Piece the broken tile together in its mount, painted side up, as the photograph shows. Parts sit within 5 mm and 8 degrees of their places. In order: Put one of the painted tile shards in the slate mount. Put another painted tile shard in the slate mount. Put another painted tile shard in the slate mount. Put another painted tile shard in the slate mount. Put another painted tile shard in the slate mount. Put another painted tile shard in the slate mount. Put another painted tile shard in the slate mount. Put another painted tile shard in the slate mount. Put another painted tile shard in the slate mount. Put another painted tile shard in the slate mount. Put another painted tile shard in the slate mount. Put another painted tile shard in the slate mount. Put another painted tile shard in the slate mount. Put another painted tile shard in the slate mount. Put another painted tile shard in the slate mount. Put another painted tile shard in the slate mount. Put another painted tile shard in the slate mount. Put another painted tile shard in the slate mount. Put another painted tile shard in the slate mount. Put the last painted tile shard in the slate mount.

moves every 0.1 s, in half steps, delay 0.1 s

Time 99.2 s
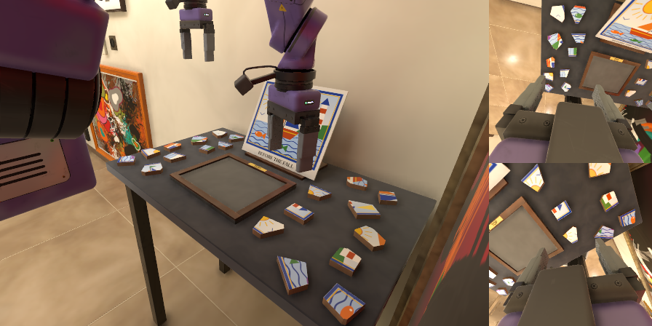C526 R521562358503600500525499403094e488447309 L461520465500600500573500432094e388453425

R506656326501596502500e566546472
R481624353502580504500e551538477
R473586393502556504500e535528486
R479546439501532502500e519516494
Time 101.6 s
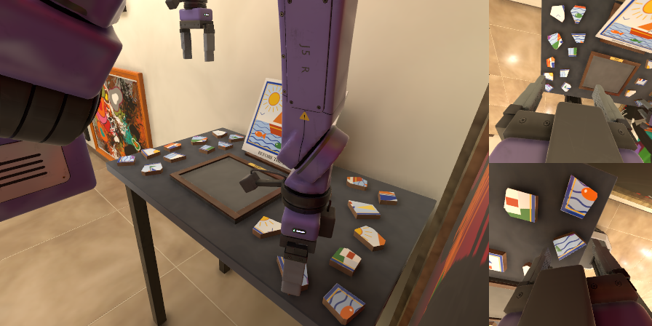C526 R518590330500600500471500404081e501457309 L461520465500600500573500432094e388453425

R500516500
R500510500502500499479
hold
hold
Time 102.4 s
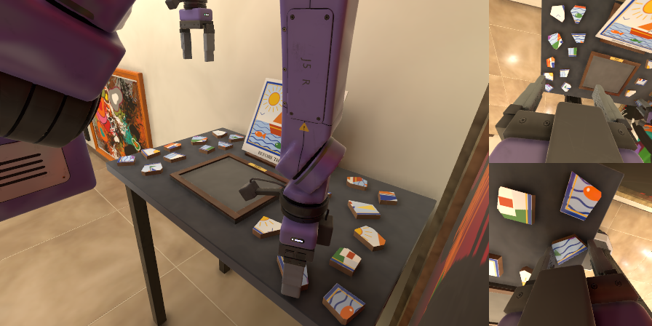C526 R519593330500600500471500404065e502458311 L461520465500600500573500432094e388453425

R491470513500496500500 L473552470500530500500
R481460531500492500500 L461576458500540500491
R466456555500482500500 L449602446500554500500
R451456580500476500500e468474521 L442620436500564500500
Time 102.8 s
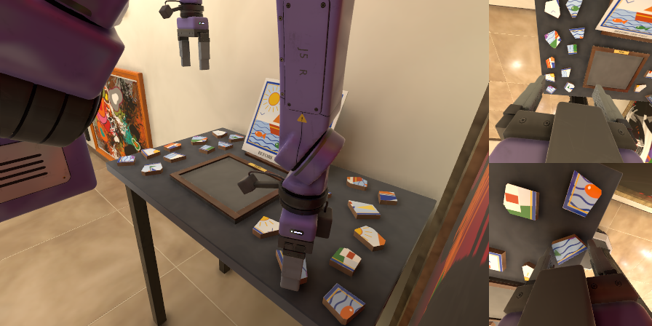C526 R517588333500600500474500403065e498454310 L457529460500600500561500421085e383451426

R436466606500468500500e471482546 L436630428500572500500
R426476626500462500500e475490566 L435634424500574500500
R417488637500458500500e477500585 L435636424498576501500e477518537
R414494645501456502500e479510589 L435636424498576501500e491526539
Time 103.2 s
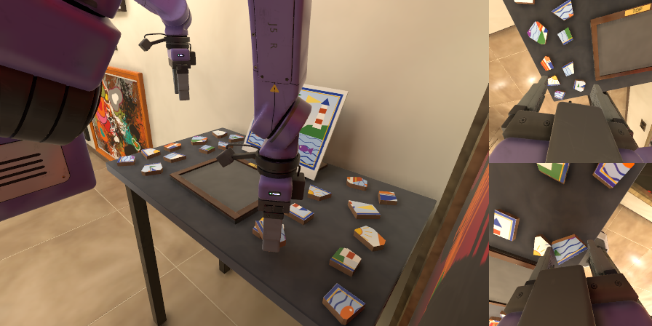C526 R507583350501600500492500400065e493452320 L447550448500600501525501403085e377452430

R411498646501456502500e482518590 L435636424498576501500
R412500644501456502500 L435632424499574498500
R420504629503460501500 L440620431499566498500
R432508610503466501500 L448602440499556498500
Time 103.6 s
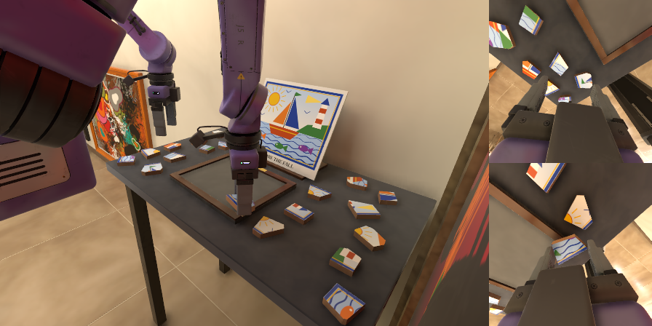C526 R493583373501600499517499401065e489455335 L436573436500600500483500401085e380457435

R447512586503474501500 L460576455500542500500
R463514563501482502500 L472552469500532500500
R478514539501488502500 L485532481500520500500
R488512521 L491520489
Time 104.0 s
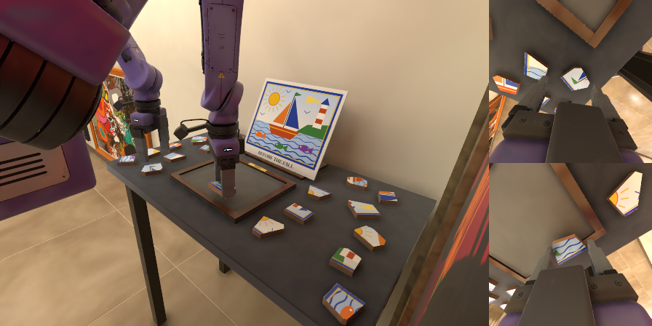C526 R484584387500600499531499405065e487459343 L430585429500600500459500409085e386459435

hold
hold
hold
hold
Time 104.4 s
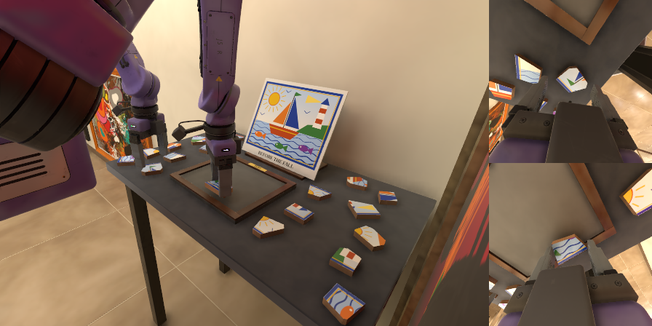C526 R483586389500600500532500405065e487460344 L429587428500600500457500410085e387460435

hold
L500500500
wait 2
R500504500 L499504498
R500508500 L499510498
R499512498 L498514496
R499514498 L498516496
R500512500 L499518498
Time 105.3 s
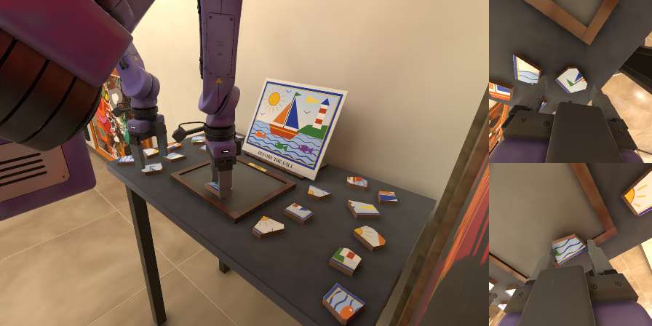C526 R483587389500600500532500405065e487460346 L429588428500600500457500410085e389460435

R500508500 L499520498
R500506500 L498518501
R500506500 L499516498
R500510500e506508504 L500512500
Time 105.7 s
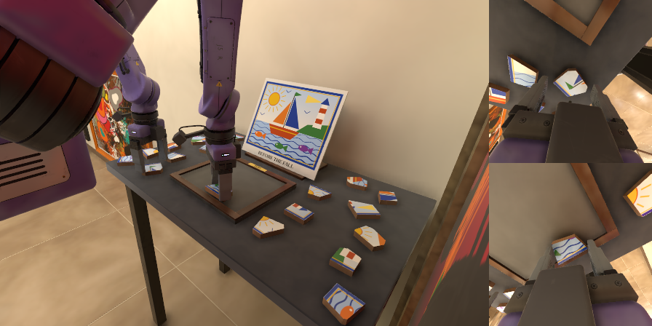C526 R483589389500600500532500405065e486461347 L429592427500600500457500410085e391462435

R500512500 L500510500
R499510498
R500506500500500500510 L500504500500500500479
R500502500500500500508
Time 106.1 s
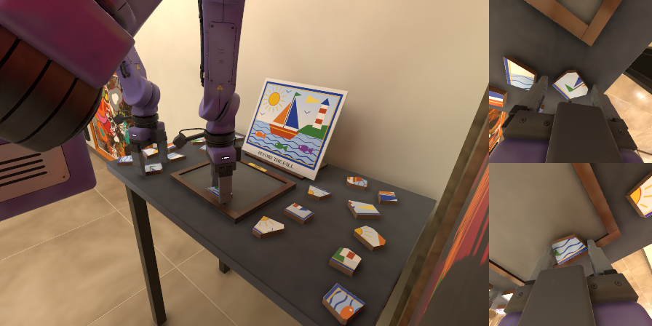C526 R483590389500600500532500405066e487462347 L429593427500600500457500410085e393463435

hold
hold
hold
R500494500 L500492500500500500492
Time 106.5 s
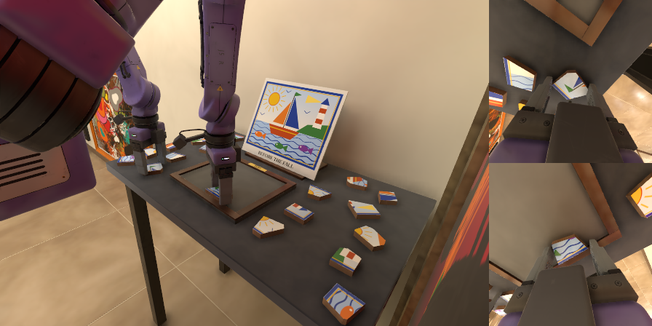C526 R483591389500600500533500405073e487463348 L429593427500600500457500410069e393463435

R501486497 L502482499e480496509
R509478487501504497500 L512470501500506500500e471494513
R518474472501512497500 L525460502500514500500
R536474448502522495500 L549456502500524500500
